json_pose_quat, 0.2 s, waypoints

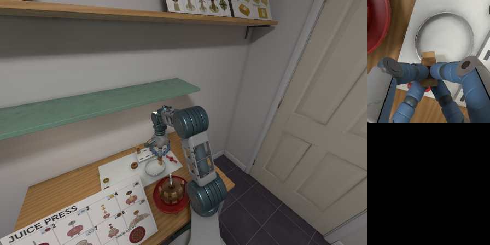R 579 -84 159, 2 9 -100, 91 -42 -1, 12, tips 0 -14 156, 16 0 157, 0 17 157, -19 0 157. Base. Camera 14 114 781, 69 -46 -55, -55 -83 0
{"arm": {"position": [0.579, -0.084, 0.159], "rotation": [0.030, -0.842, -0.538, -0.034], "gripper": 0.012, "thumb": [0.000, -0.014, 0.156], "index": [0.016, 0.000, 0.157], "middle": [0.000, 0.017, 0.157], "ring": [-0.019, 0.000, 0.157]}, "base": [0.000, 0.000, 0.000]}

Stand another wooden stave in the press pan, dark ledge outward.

{"arm": {"position": [0.528, -0.052, 0.167], "rotation": [0.024, -0.923, -0.384, -0.010], "gripper": 0.000, "thumb": [0.000, -0.002, 0.150], "index": [-0.002, 0.000, 0.146], "middle": [0.000, -0.003, 0.145], "ring": [0.001, 0.000, 0.145]}, "base": [0.000, 0.000, -0.001]}
